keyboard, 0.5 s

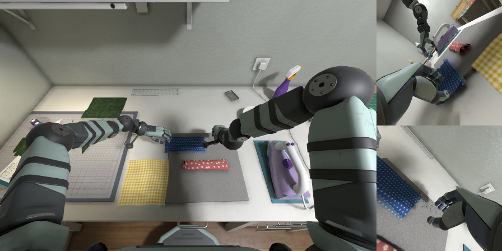R 122 610 395, -9 99 8, 1 -8 100, 30, tips 13 18 104, 18 61 105, 3 61 105, -10 61 102. L -113 649 405, 37 93 -1, -93 37 -4, 24, tips 13 -21 104, 17 -58 105, 3 -58 105, -10 -58 102. Base. Head 0 52. Camera 816, 0 79 61, 100 0 0

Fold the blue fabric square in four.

R> d3 r1 s1 L> a1 f4 e2 l1 x1
